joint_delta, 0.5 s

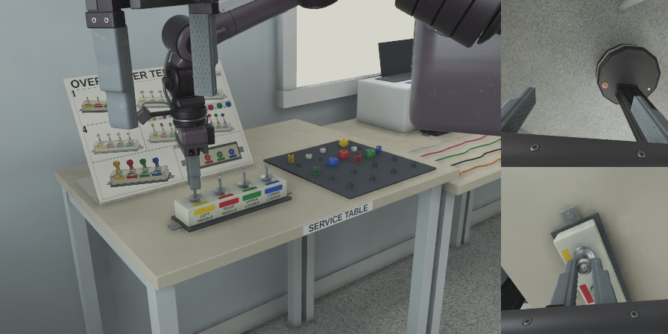R joints 92 9 -113 65 -70 11 106, 559 -52 937, 0 0 -100, 67 -74 0, 16. L joints 28 137 -10 131 -77 47 120, 285 394 1220, 0 0 -100, 0 -100 0, 110. Torso joints 809. Base. Camera 37 742 1308, 42 -84 -34, -90 -43 -3

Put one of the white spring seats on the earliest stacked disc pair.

R492497497492505497497485 B500500500
